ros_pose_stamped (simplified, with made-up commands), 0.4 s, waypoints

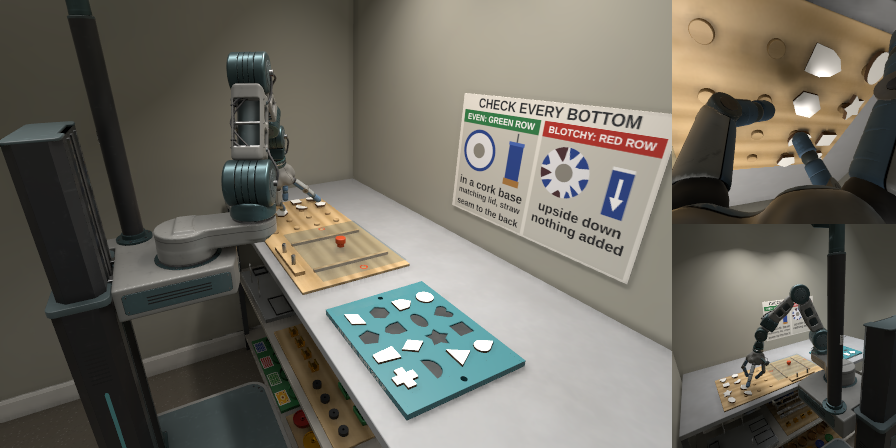R 415 332 82, 17 28 -94, 48 81 33, 36, tips 0 -27 157, 124 0 138, 0 28 158, -124 0 138. Base. Camera 25 -924 558, 39 83 -40, 90 -43 -1
pose: {position: {x: 0.4148, y: 0.3323, z: 0.0824}, orientation: {x: 0.261, y: 0.951, z: 0.160, w: 0.044}}
gripper: {position: 0.0356}
thumb: {thumb_x: 0.0000, thumb_y: -0.0271, thumb_z: 0.1575}
index: {index_x: 0.1236, index_y: 0.0000, index_z: 0.1380}
middle: {middle_x: 0.0000, middle_y: 0.0276, middle_z: 0.1576}
ring: {ring_x: -0.1237, ring_y: 0.0000, ring_z: 0.1382}
base: {forward: 0.0000, left: 0.0000, turn_left: 0.000}

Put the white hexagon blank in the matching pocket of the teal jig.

pose: {position: {x: 0.4116, y: 0.3700, z: 0.0766}, orientation: {x: 0.260, y: 0.949, z: 0.170, w: 0.047}}
index: {index_x: 0.1230, index_y: 0.0000, index_z: 0.1385}
middle: {middle_x: 0.0000, middle_y: 0.0280, middle_z: 0.1578}
ring: {ring_x: -0.1232, ring_y: 0.0000, ring_z: 0.1387}
